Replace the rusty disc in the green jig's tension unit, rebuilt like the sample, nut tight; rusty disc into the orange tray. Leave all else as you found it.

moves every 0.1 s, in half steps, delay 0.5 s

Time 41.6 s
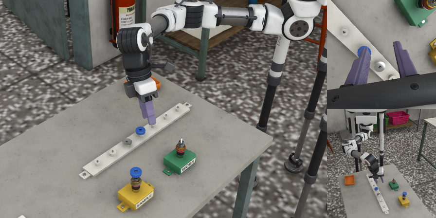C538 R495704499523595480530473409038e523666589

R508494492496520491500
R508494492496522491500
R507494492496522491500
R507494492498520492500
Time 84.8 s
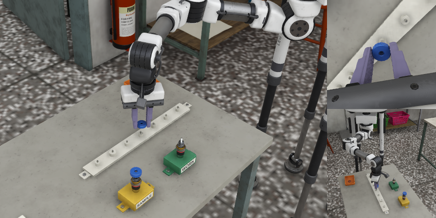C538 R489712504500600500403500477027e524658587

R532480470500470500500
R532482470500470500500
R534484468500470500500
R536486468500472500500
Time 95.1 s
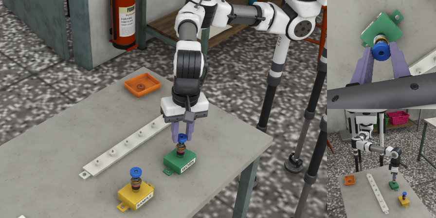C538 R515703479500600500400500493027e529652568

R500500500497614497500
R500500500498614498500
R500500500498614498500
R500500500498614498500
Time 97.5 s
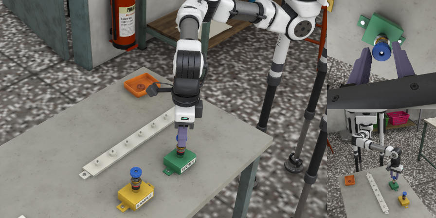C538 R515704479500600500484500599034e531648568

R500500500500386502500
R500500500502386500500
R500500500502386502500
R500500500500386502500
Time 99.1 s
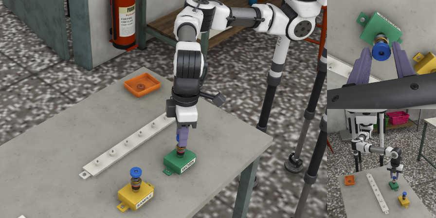C538 R515703479500600500520500402034e529656568

R500502500500464500500
R500500500500488500500
R500500500
hold
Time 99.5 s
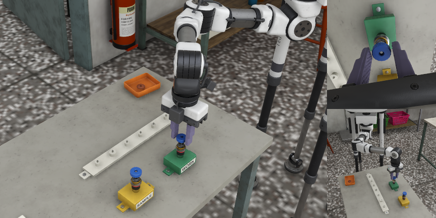C538 R515703479500600500589500455034e529658567

hold
hold
hold
R500500500500546500500
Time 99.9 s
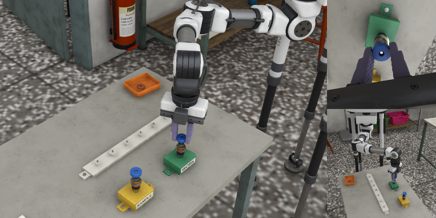C538 R515704479500600500596500471025e528658567

R500500500500590500500
R500500500500612498500
R500500500500612498500
R500500500500614498500
R500500500500614498500
R500500500497614497500e498500502
R500500500497614497500
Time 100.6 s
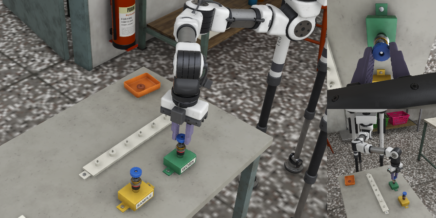C538 R515704479500600500576500435025e529657567

R500500500498614498500
R500500500498614498500
R500500500498614498500
R500500500496614499500
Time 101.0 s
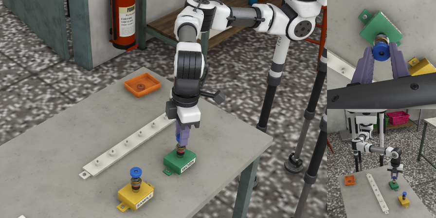C538 R515704479499600501504501400025e529656567

R500500500496612499500
R500500500498612498500
R500500500498614498500
R500500500498614498500
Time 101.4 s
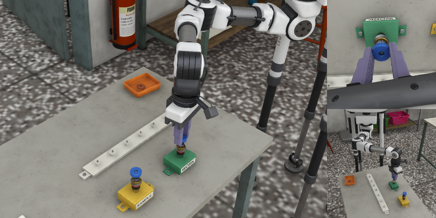C538 R515704479500600502430501429025e529654567

R500500500498614498500
R500500500498614498500
R500500500498614498500e501494504
R500500500498614498500
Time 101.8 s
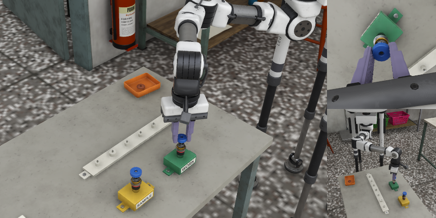C538 R515704479500600501400500503025e530652567

R500500500496614499500
R500500500496614499500
R500500500496612499500
R500500500498612498500
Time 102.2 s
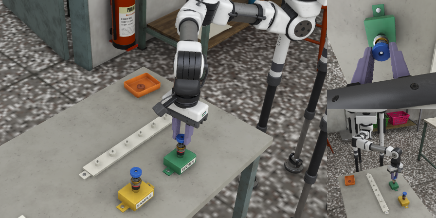C538 R515704479500600501434499575025e530650567

R500500500496614499500
R500500500496614499500
R500500500498614498500
R500500500498608498510
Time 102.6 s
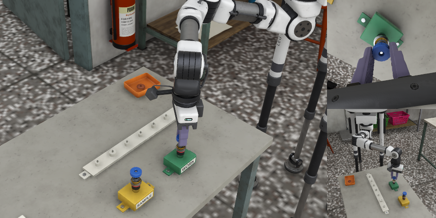C538 R515704479500600501510499599025e531647567

R500500500498574498509
hold
R500500500498466500500
R500498500498416500500
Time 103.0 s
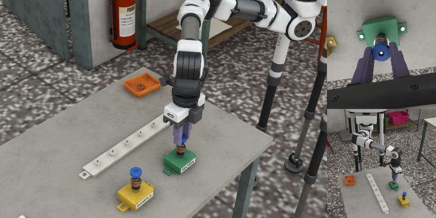C538 R515704479500600501579499561025e532643567

R500500500500390502500
R500500500500386502500
R502500500500386502500
R500500500500388502500
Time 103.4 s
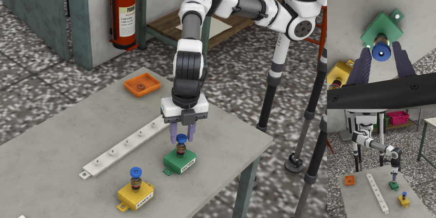C538 R515704479500600501597500524034e533642568

R500500500500386502500
R500500500500386502500
R500500500500386502500
R500500500500386502500
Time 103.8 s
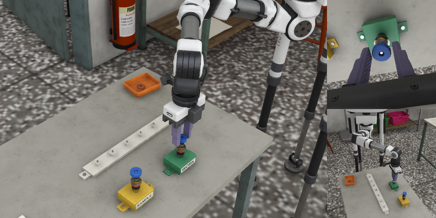C538 R515704479500600500552500585034e531646568

R500502500502386502500
R500500500502388502500
R500500498500388500500
R500500500500386500500
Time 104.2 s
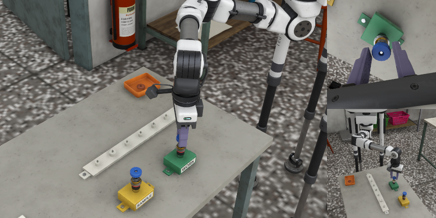C538 R515704479500600500474500596034e530649568

R500500500500386502500
R500500500500386502500
R500500500500386502500
R500500500500386500500
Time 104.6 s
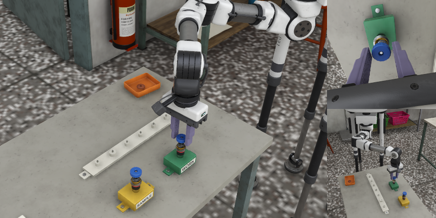C538 R515704479500600500412500547034e530652568

R500500500500386500500
R500500500500388502500
R500500500500388502500
R500500500500386502500
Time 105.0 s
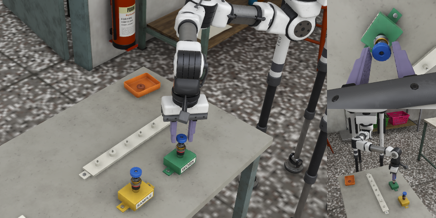C538 R515704479500600500403500477034e529653568

R500500500500386502500
R500500500500386502500
R500500500500386502500
R500500500500386502500
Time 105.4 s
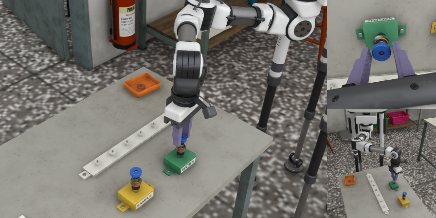C538 R515704479500600500460500409034e529656568

R500500500502386502500
R500500500502394502466
R500502500500426500500
R500502500500464500500
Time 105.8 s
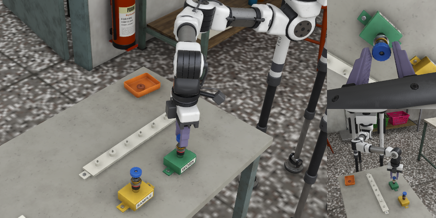C538 R515704479500600500530500405034e529657568

R500500500500488500500
R500500500
hold
hold
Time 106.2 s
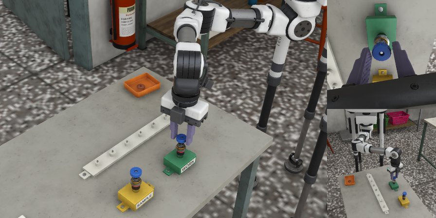C538 R515704479500600500592500462034e528658567

hold
hold
R500500500500546500500
R500500500500590500500
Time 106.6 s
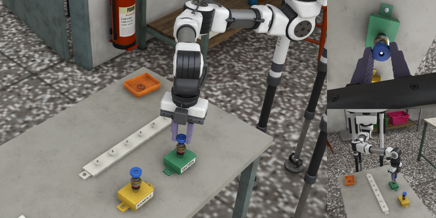C538 R515704479500600500596500471026e528658567

R500500500500612498500
R500500500500614498500
R500500500500614498500e500500500
R500500500498612498500
R500500498498614498500
R500500498497614497500
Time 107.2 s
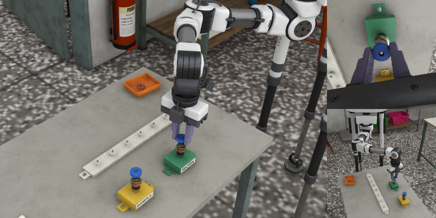C538 R515704479500600500576500435026e529658567

R500500498497614497500
R500500500498614498500
R500500500498614498500
R498500498498614498500
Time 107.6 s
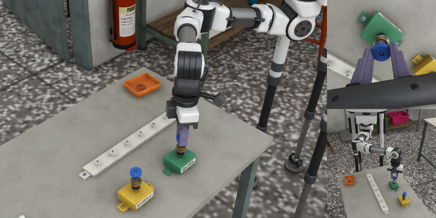C538 R515704479499600501494501400026e529656567

R498500498498614500500
R498500498498614500500
R498500500498612500500
R498500500498612500500
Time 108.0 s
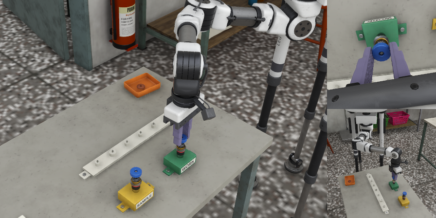C538 R515704479500600501423501437026e529655567

R498500500498614500500
R500500500500614498500
R500500500500614498500
R500500500500614498500e502494502
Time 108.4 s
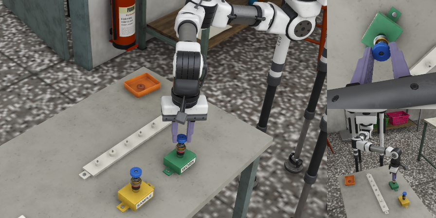C538 R515704479500600501401500513026e530653568

R500500500498614498500
R500500500498614498500
R500500500498614498500
R500500500497614497500
